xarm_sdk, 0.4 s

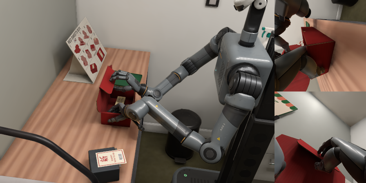R 625 1 177, 98 5 -21, 21 0 98, 30, tips 17 23 123, 26 70 124, 6 69 124, -15 71 121. L 612 112 38, 77 5 -63, 0 100 9, 3, tips 16 -34 123, 24 -55 124, 6 -53 124, -13 -52 121. Base. Camera 389 1146 931, 8 -82 -56, -99 -14 6
right.set_servo_cartesian([624.9, 1.1, 176.9, 101.8, -0.5, 93.0])
right.set_gripper_position(263)
right.move_thumb(16.7, 23.2, 123.4)
right.move_index(25.6, 69.6, 124.4)
right.move_middle(5.6, 69.3, 124.1)
right.move_ring(-14.7, 70.9, 121.2)
left.set_servo_cartesian([612.0, 112.3, 37.6, 171.9, 50.2, 173.5])
left.set_gripper_position(28)
left.move_thumb(16.5, -34.5, 123.2)
left.move_index(24.2, -54.7, 124.3)
left.move_middle(5.6, -53.5, 124.5)
left.move_ring(-13.0, -51.5, 121.4)
base.move(0.0, 0.0, 0.0)

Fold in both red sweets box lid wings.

right.set_servo_cartesian([616.6, -2.4, 182.8, 102.3, -0.6, 92.8])
right.set_gripper_position(251)
right.move_thumb(16.7, 21.8, 123.4)
right.move_index(25.6, 71.2, 124.4)
right.move_middle(5.6, 63.7, 122.9)
right.move_ring(-14.7, 72.0, 121.1)
left.set_servo_cartesian([612.3, 112.3, 37.6, 172.1, 50.3, 173.7])
left.set_gripper_position(0)
left.move_thumb(20.0, -60.9, 111.7)
left.move_index(22.7, -39.7, 117.4)
left.move_middle(5.6, -45.5, 120.5)
left.move_ring(-12.5, -45.1, 118.3)
